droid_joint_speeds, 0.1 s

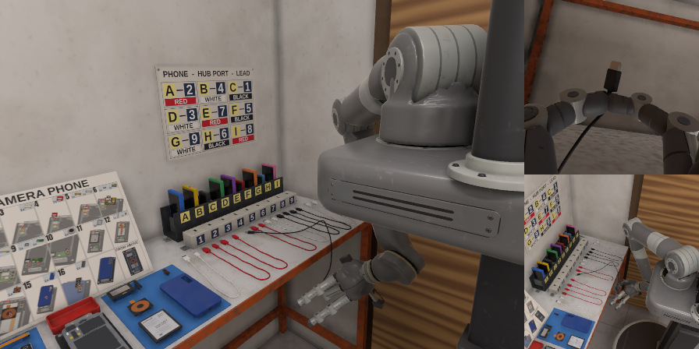R joints 43 99 -11 115 -7 -102 -81, 367 -189 664, 79 0 -61, -8 99 -11, 0, tips 0 -14 157, 30 127 155, 0 3 158, -30 127 155. Torso joints 889. Base. Camera -108 535 1267, 68 -68 -27, -72 -70 -4

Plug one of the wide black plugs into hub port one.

[0.02, 0.03, -0.07, -0.13, -0.07, 0.05, 0.08, 1.00, 0.000, 0.000, 0.000, 0.000, 0.000, 0.000, 0.000, 0.000, 0.000, 0.000, 0.000, 0.000, 0.000, 0.000, 0.000, 0.00]
